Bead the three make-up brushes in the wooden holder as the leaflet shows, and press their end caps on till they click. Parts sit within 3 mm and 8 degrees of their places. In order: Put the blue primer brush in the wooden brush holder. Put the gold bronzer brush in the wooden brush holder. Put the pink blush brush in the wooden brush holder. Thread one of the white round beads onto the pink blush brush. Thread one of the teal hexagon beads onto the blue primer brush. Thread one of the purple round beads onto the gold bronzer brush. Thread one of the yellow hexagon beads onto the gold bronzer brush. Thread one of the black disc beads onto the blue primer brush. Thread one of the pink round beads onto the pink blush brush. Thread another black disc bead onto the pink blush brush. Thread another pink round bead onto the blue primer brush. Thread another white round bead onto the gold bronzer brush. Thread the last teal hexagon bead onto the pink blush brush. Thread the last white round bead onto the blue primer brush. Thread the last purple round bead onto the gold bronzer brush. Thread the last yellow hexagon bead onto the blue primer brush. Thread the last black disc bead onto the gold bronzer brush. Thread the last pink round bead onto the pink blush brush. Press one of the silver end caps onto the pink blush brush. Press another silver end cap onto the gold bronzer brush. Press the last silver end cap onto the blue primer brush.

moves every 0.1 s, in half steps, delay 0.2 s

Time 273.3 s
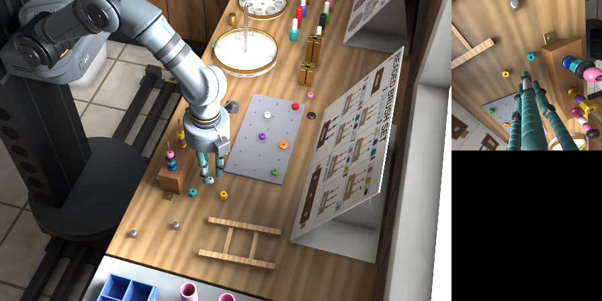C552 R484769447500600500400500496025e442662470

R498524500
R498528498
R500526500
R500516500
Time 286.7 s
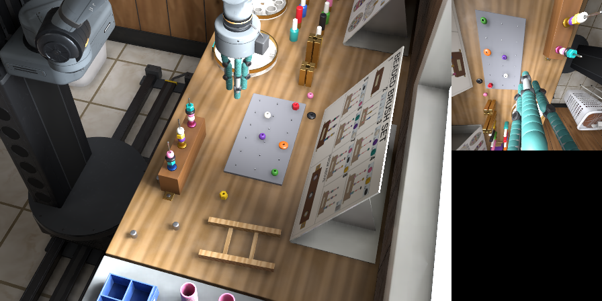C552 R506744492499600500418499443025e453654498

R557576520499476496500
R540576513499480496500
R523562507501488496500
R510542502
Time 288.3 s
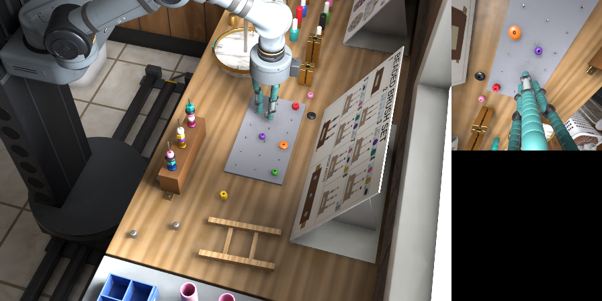C552 R522772498500600500434500425025e469672501

hold
hold
R500500500500500500488
hold
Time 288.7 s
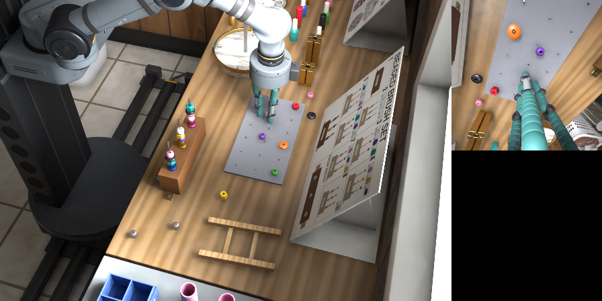C552 R522773498500600500434500425025e470673501

hold
hold
R500498500
R500484498
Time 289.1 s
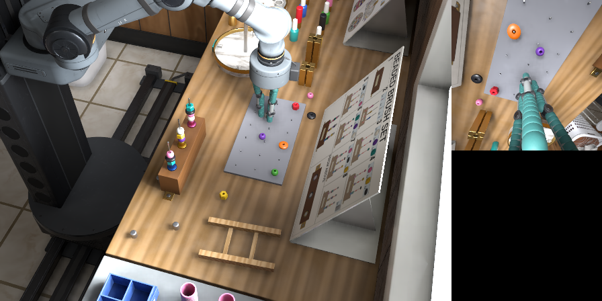C552 R522773498500600500434500425016e470673501

R495464495
R479446483
R460436467
R444434454
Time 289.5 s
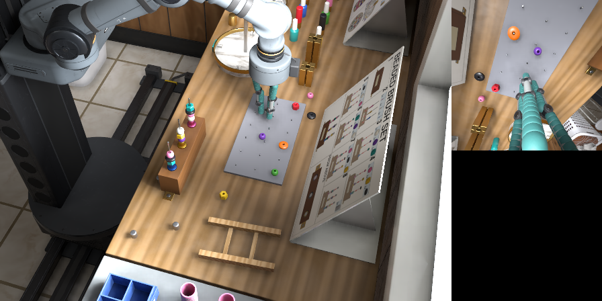C552 R520766496500600500434500425016e466668500

R438436446
R432440443
R431444441
R429448440
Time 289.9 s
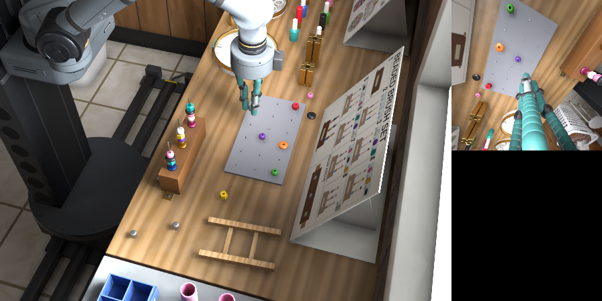C552 R505751483501600500434501425016e453656493

R427450440
R427452438
R427454438
R426458435
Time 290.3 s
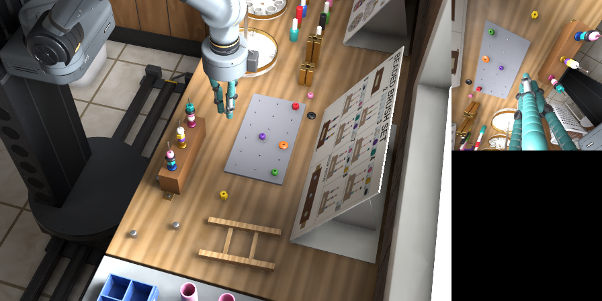C552 R490740470501600500434501425016e438648487

R426462435
R424464435e438488475
R424470435
R431482439
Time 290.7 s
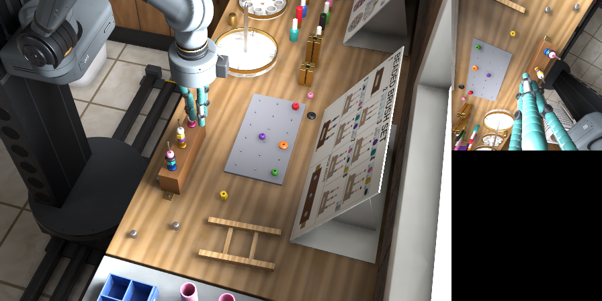C552 R473731456500600500434500425016e423644482

R442496447
R464512468
R482522486
R496518497
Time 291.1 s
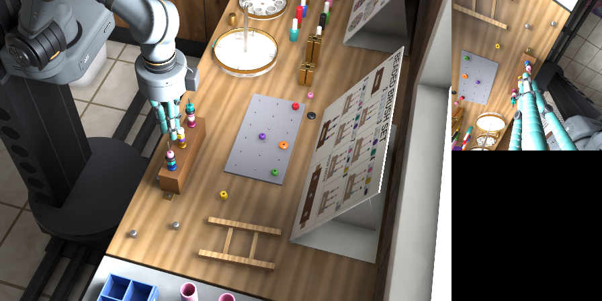C552 R463731447500600501434501425016e415643478

hold
hold
hold
R500506500
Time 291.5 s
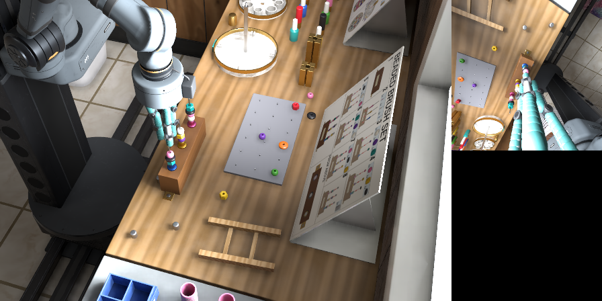C552 R462733447500600500434500425016e415643478

R498516500
R498524500
R500528498
R500536498
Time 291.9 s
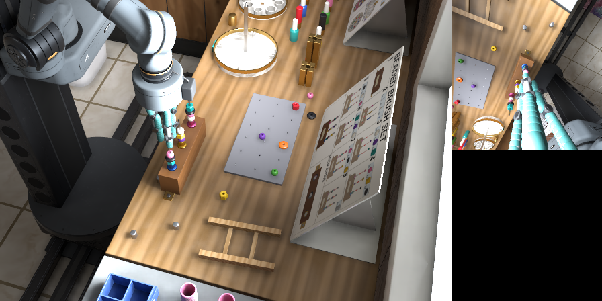C552 R462737447500600500434500425016e416643477

R500542500
R500530500
R500514500498500498510
R500502500498500498509
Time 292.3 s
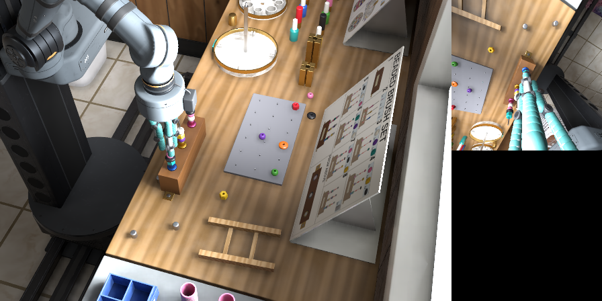C552 R462744446499600500434500425016e418645475

R500500502500500500500
hold
hold
hold
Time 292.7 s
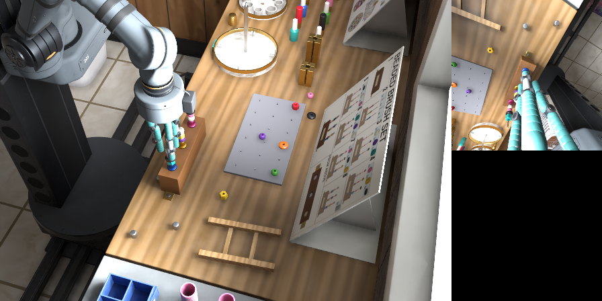C552 R462744447500600500434500425025e418645476

R500480500
R502458500
R505446503500504500500
R515448507500506500500
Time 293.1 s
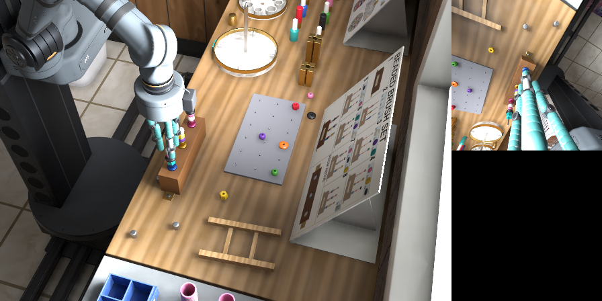C552 R462740447500600500434500425025e416644477

R540470523500514500500
R567496541500524502500
R585520553502530502500
R591532554500532500500
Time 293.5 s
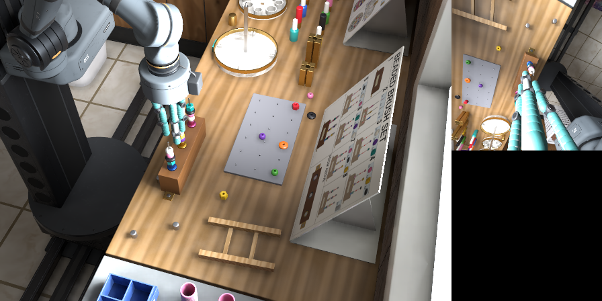C552 R473734453500600500424500435025e421643480

R591540552500532500500
R589544553500532498500
R589550553498534498500e572540517
R587552551498534498500
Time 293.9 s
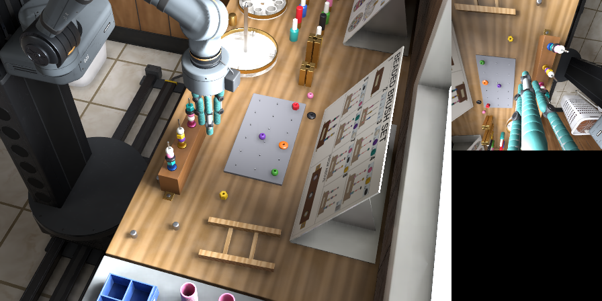C552 R490741463499600501412500453025e438649483

R583558550500532498500
R582562548500530498500
R573568542498528498500
R562570535498526498500
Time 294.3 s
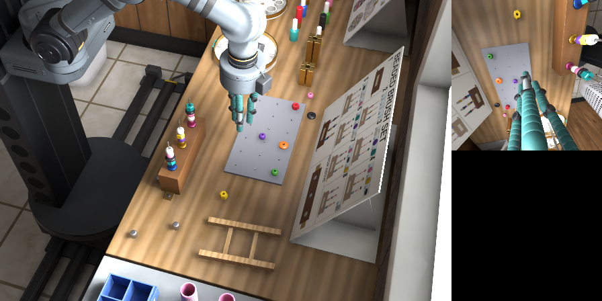C552 R510755475499600500402499478025e456660488

R539558520499518496500
R519544508499508496500
R504522501
R500506500500500498500
